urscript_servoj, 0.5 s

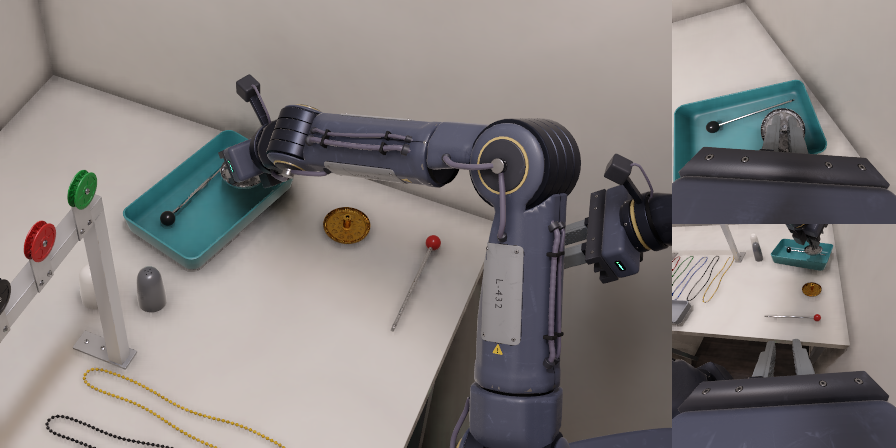R joints -55 8 -15 127 34 17 121, 334 79 141, 32 70 -64, 91 -41 0, 24. L joints -29 49 -75 87 65 30 133, 626 413 70, 63 24 -74, 35 -94 0, 10. Torso joints 361. Camera -431 544 1137, 64 -17 -75, -20 -98 4
servoj([-0.9626, 0.1311, -0.2642, 2.2085, 0.5871, 0.2924, 2.1199]) # right
rq_move(199) # right
servoj([-0.5125, 0.8504, -1.3076, 1.5251, 1.1428, 0.5292, 2.3203]) # left
rq_move(232) # left
set_torso([0.361])

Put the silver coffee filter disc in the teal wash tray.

servoj([-0.4691, 0.8511, -1.2324, 1.5518, 1.1976, 0.4639, 2.2462]) # left
rq_move(255) # left
